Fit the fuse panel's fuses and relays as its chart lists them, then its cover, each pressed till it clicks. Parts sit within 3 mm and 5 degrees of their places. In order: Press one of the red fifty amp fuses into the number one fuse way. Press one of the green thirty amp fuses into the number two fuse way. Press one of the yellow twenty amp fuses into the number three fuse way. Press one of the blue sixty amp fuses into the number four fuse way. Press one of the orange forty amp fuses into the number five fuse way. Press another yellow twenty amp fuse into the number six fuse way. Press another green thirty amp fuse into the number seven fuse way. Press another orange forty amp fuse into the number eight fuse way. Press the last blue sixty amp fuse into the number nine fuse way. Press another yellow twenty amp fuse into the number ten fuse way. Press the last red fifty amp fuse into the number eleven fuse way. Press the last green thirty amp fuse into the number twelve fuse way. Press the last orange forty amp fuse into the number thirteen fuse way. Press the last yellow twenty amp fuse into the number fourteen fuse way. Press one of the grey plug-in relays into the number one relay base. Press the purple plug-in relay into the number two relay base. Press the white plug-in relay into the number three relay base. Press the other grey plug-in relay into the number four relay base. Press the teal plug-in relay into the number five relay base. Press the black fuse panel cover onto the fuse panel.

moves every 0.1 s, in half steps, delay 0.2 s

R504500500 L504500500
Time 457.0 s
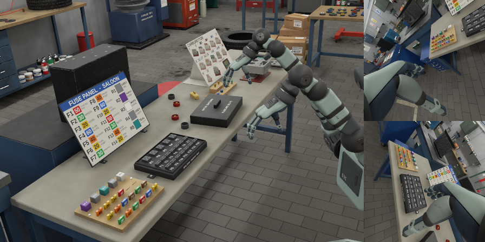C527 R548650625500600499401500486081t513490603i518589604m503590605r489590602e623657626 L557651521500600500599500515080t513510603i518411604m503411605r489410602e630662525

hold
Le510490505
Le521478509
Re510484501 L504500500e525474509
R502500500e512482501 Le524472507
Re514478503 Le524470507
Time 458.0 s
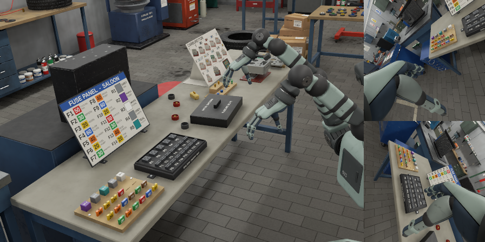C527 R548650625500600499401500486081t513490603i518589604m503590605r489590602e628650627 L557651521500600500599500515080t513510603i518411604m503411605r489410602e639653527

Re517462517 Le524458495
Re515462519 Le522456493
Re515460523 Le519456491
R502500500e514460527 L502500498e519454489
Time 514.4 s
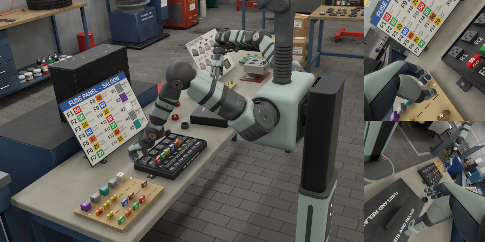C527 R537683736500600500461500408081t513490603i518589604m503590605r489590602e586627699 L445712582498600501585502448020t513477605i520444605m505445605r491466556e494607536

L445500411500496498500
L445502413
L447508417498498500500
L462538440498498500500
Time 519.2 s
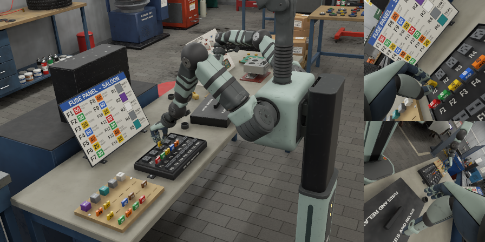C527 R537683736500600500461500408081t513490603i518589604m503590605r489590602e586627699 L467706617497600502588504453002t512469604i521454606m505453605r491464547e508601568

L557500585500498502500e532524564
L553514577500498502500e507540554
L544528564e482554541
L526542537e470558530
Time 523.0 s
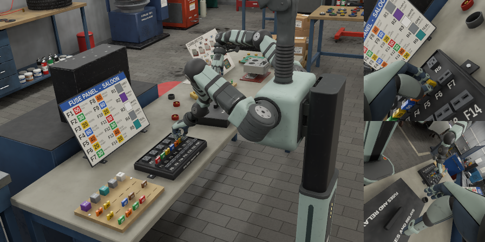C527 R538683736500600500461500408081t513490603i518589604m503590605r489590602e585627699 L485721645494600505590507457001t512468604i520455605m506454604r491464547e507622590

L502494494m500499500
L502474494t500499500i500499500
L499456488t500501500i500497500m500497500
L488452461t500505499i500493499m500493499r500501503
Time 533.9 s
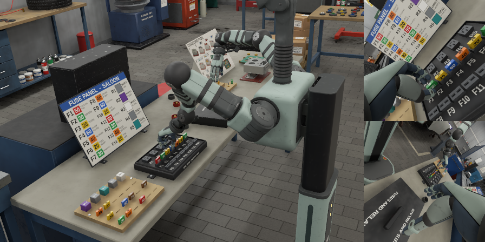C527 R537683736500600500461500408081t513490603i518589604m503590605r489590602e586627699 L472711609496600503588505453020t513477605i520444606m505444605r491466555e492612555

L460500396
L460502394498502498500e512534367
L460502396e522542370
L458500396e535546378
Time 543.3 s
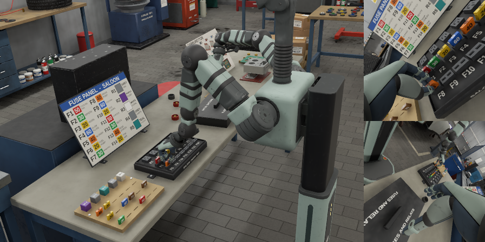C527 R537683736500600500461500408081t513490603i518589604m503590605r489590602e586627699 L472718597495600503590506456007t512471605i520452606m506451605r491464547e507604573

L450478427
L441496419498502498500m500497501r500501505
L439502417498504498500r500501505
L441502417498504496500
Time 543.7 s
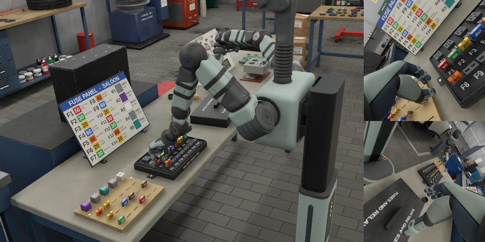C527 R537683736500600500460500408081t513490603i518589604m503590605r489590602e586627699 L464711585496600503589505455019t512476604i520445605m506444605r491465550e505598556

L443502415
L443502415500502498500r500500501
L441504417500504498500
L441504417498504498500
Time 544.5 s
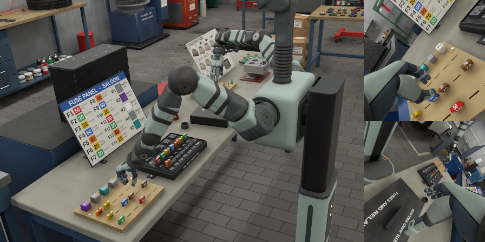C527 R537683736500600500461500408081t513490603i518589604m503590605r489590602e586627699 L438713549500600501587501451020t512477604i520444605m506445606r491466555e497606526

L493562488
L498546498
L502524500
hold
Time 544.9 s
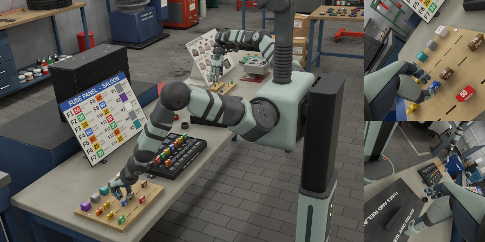C527 R537683736500600500460500408081t513490603i518589604m503590605r489590602e586627699 L434725543500600500587500451020t512477604i520444605m506445606r491466555e491616522

L504498500
hold
hold
hold
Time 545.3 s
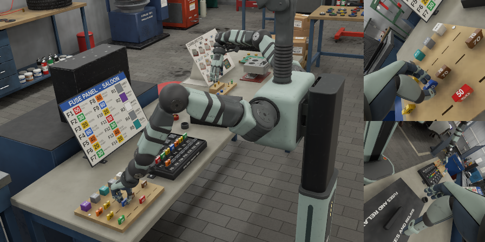C527 R537683736500600500461500408081t513490603i518589604m503590605r489590602e586627699 L434727544500600500587500451020t512477604i520444605m506445606r491466555e489619522

L502498500
L504498500
hold
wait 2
L500500500t500497500i500504500m500504500
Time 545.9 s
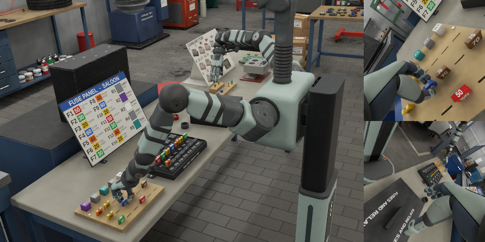C527 R537683736500600500461500408081t513490603i518589604m503590605r489590602e586627699 L434727544500600500587500451020t512477604i520444605m506445606r491466555e489618523

L500502498t500496500i500505500m500506500
L502502498t500496500i500505500
Lt500496501i500506500m500506500
Lt500496500i500506500m500506500
Lt500495500i500506500m500506500
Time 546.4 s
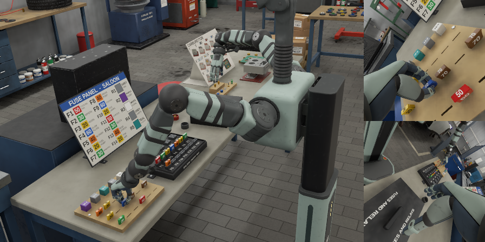C527 R537683736500600500461500408081t513490603i518589604m503590605r489590602e586627699 L434727544500600500587500451011t512473604i520449606m506450606r491466555e489619523

L502496498t500494500i500506500m499506500
L502492498t501493498i499503499m499503498
L502476498t502486495i499505497m499506496r500500498
L502456500t502481492i498508495m499509494
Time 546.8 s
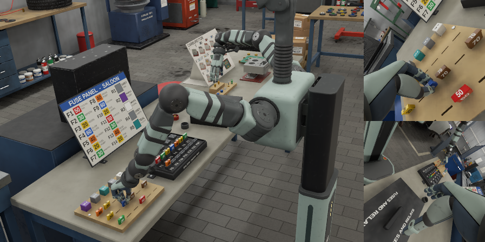C527 R537683736500600500461500408081t513490603i518589604m503590605r489590602e586627699 L434727544500600500587500451004t512471606i520454607m506454607r491466555e489619523

L504430502r500500498
L511414509t502481493i498510496m499511495r500500498e542442501
L528426534r500500498e541444514
L546452559502498500500r500500498e530454532
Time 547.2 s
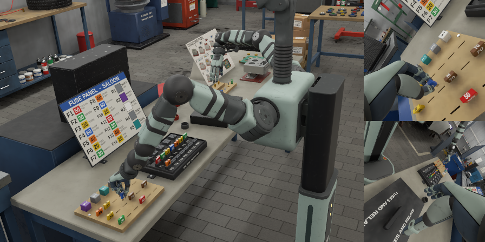C527 R537683736500600500461500408081t513490603i518589604m503590605r489590602e586627699 L434716544500600500587500451002t513469604i520454605m505455606r491466553e493612523

L555478577502498502500e519464547
L559492583500498502500r500500498e513474553
L561498585500498502500
L561498585502498502500
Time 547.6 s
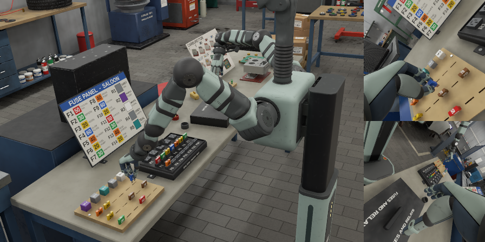C527 R537683736500600500460500408081t513490603i518589604m503590605r489590602e586627699 L444707558499600501588501452002t512470605i521455606m504455606r491466551e501601528

L563498582r500499498
L563498582502498502500
L561498583
L561498583502498502500
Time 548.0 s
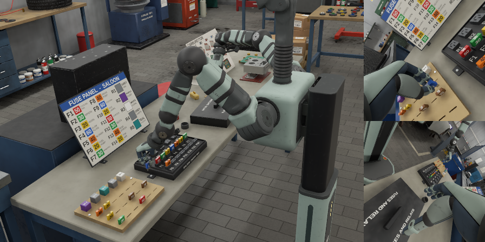C527 R537683736500600500461500408081t513490603i518589604m503590605r489590602e586627699 L457706576498600502588503453002t512470605i521455606m504455606r491465549e504596542

L561498581r500499499
L559500579502498502500
L552514571
L544530560
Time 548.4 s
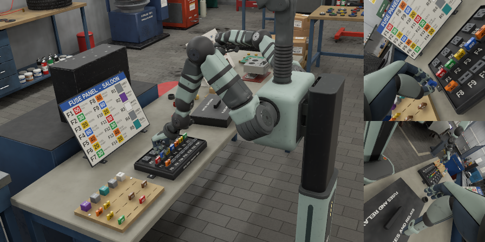C527 R537683736500600500461500408081t513490603i518589604m503590605r489590602e586627699 L470706595496600503589505454002t512470605i521455606m504455606r491464547e512594561

L526542535
L509544512
L502528498
L500508496502500502500
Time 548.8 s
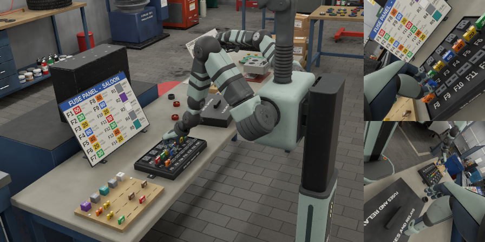C527 R537683736500600500460500408081t513490603i518589604m503590605r489590602e586627699 L478713606496600503589505455002t512470605i521455606m504455606r491464547e517599578

hold
hold
hold
hold
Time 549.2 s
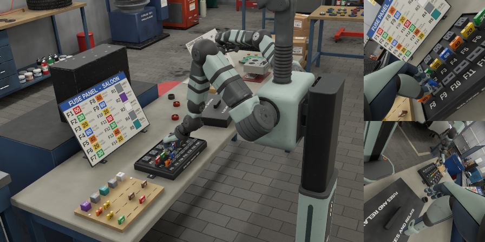C527 R537683736500600500461500408081t513490603i518589604m503590605r489590602e586627699 L478716606495600504589506455002t512470605i521455606m504455606r491464547e516602580

L498500496
L498500494i497510496
hold
hold
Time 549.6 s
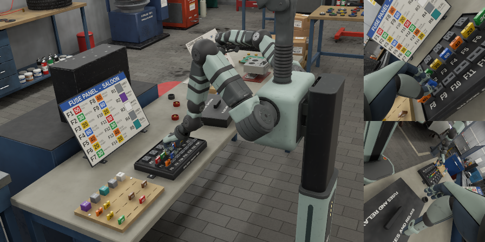C527 R537683736500600500460500408081t513490603i518589604m503590605r489590602e586627699 L478716606495600504589506455002t512470605i521455606m504455606r491464547e515602580

hold
L500498500494504500500
L500500502490508501500
L500504500
L502510498e482510495
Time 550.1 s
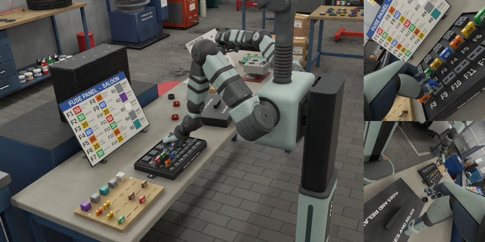C527 R537683736500600500461500408081t513490603i518589604m503590605r489590602e586627699 L477716606495600502589505454002t512470605i520455606m504455606r491464547e516602580

L502514496e473514492
L500516498e476516495
hold
hold
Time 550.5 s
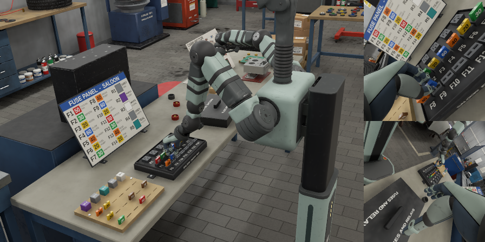C527 R537683736500600500460500408081t513490603i518589604m503590605r489590602e586627699 L477718606495600499587504451002t512470605i520455606m504455606r491464547e513603579

hold
L502512496t504469484i496516492m499516490r500500501
L502522496t508456469i494524486m498523483
L502526496t509453463i494526483m497525481
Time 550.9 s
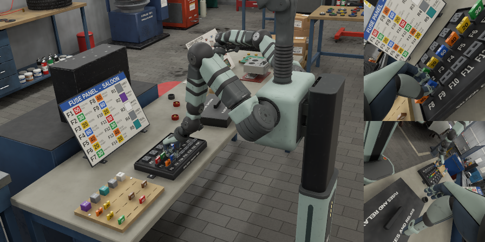C527 R537683736500600500461500408081t513490603i518589604m503590605r489590602e586627699 L477719606495600499587504451002t512470605i520455606m504455606r491464547e512604579

L502526494r500500499
L502520494i494525484m497525482
Lt510454463
hold
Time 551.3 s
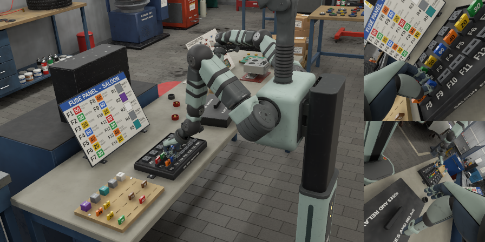C527 R538683736500600500461500408081t513490603i518589604m503590605r489590602e586627699 L477721606494600500587505452000t512469604i519456605m506456605r491464548e510606581

hold
L502508496t504472486i497513493m499514492
L502500496t499500500i499500500m500501500
L502498496t500501500i499500500m501500500
L502492494i500499500m501499500
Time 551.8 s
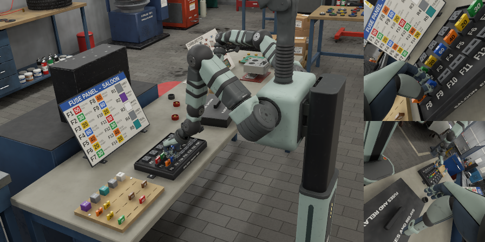C527 R538683736500600500461500408081t513490603i518589604m503590605r489590602e585627699 L477720606494600500587505452001t512469604i520456605m505455606r491464547e510606580

L502472494t500499499
L495454488500500500500t500500499i500499499m500499499
L472454464t500503499i500496499m499496498
L446468435500500498500t500506500i500492500m500491499r500501504
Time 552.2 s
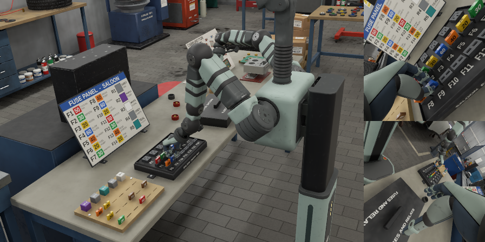C527 R537683736500600500460500408081t513490603i518589604m503590605r489590602e586627699 L477718606495600499587504452006t512472605i520453606m506453606r491464547e512604579

L429486420i500492501
L423498416502500498500r500500505
L425502416i500497500r500501505
L427502416500502498500
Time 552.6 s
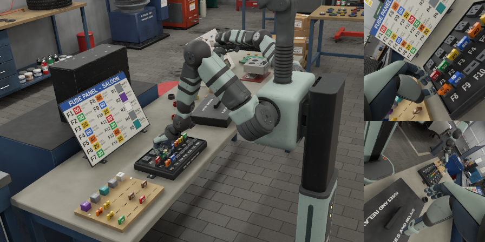C527 R537683736500600500460500408081t513490603i518589604m503590605r489590602e586627699 L467711594496600499587503452017t512476604i520447605m505446605r492465550e507598562

L429500416r500501503
L427500416500500498500
L425502416
L427502416
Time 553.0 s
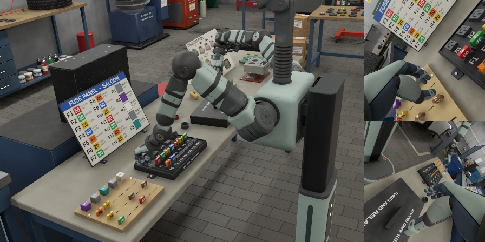C527 R537683736500600500460500408081t513490603i518589604m503590605r489590602e586627699 L451712576497600500587502451020t512477604i520444605m506445605r492466555e499602543

L427502416502500498500
L427502416
L427502418
L431506422500500498500
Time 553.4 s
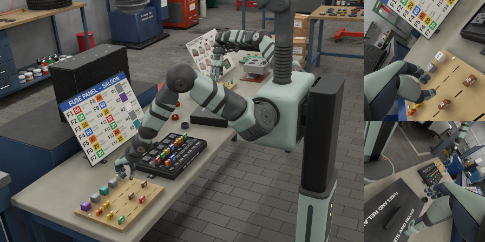C527 R537683736500600500461500408081t513490603i518589604m503590605r489590602e586627699 L434712558499600500587501451020t512477604i520444605m506445605r492466555e495607531

L446534441
L468562464
L487564483
L498550494
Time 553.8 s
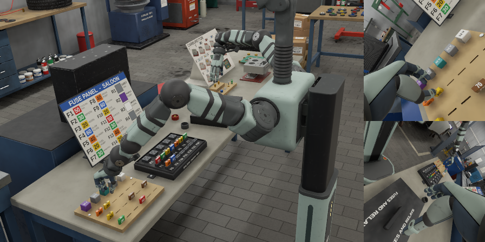C527 R537683736500600500461500408081t513490603i518589604m503590605r489590602e586627699 L420716543501600500587499451020t512477604i520444605m506445605r492466555e490618524

L502526500
hold
hold
hold
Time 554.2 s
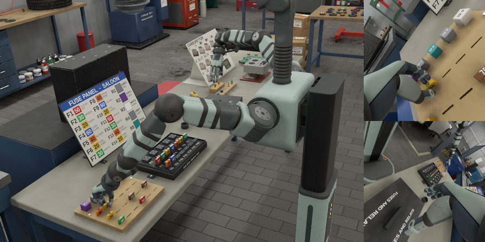C527 R537683736500600500461500408081t513490603i518589604m503590605r489590602e586627699 L418727540501600500587499451020t512477604i520444605m506445605r492466555e485627523

hold
hold
L504498500
L504498502
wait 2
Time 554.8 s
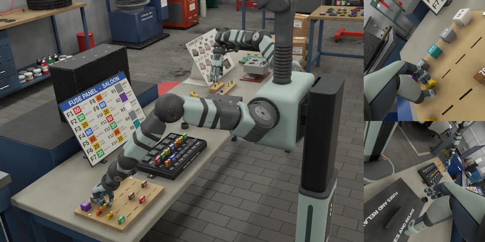C527 R537683736500600500460500408081t513490603i518589604m503590605r489590602e586627699 L418727540500600500587500451020t512477604i520444605m506445605r492466555e485627523

hold
L502500500t501497500i500503500m500503500
L502502500t501496500i500504500m500504500
Li500504500m500504500
Lt500497500i500505500m500505500
